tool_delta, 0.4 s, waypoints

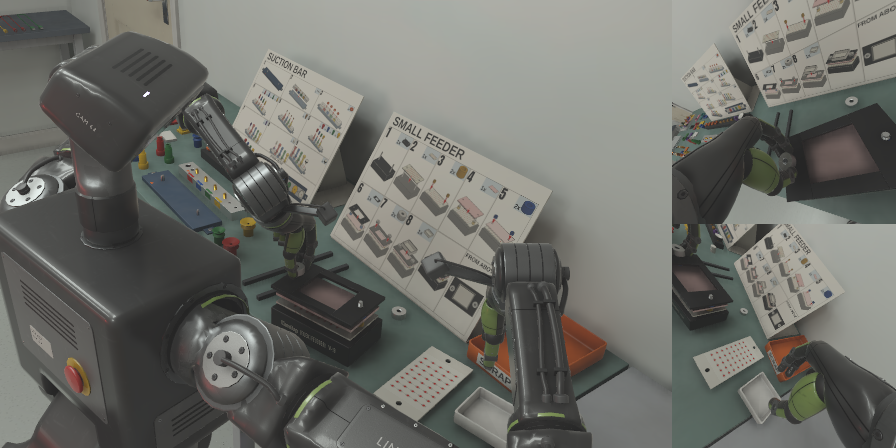R 243 600 717, 0 100 1, 28 -1 96, 40, tips 15 19 124, 23 74 125, 6 74 125, -10 40 66, -21 40 59. L -36 650 971, 1 100 0, -38 0 -93, 19, tips 16 -29 124, 24 -62 125, 7 -64 125, -10 -43 56, -22 -42 51. Base. Camera 1563, 2 50 87, 100 -5 0

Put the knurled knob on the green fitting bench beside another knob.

R500500500500500500499t500500500i500501500m500500500r500500499l499500499 L498499500501499417485t499483495i498507498m500507498r500500500l500500500 B500500500
